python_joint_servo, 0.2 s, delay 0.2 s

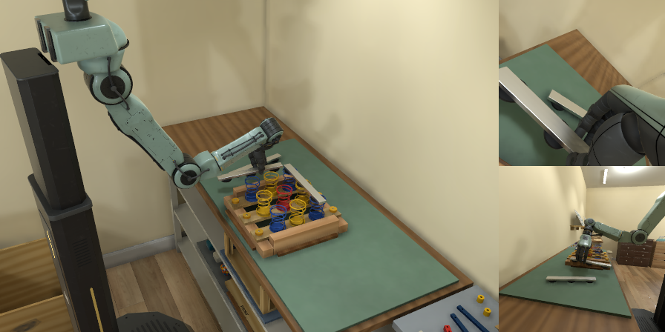R joints 8 23 86 37 -98 -80, 638 47 95, 13 -2 -99, 19 98 0, 22, tips 21 35 149, 27 77 150, 5 75 150, -16 72 145. Torso joints 712. Camera -312 -1288 1112, 48 71 -52, 83 -56 -1
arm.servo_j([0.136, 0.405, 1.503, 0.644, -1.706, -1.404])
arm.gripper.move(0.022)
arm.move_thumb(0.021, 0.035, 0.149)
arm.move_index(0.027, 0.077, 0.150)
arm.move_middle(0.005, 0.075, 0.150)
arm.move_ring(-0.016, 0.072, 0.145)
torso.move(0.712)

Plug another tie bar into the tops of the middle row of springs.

arm.servo_j([0.185, 0.435, 1.723, 0.646, -1.855, -1.162])
arm.gripper.move(0.007)
arm.move_thumb(0.023, 0.064, 0.139)
arm.move_index(0.026, 0.059, 0.144)
arm.move_middle(0.006, 0.065, 0.146)
arm.move_ring(-0.016, 0.069, 0.144)
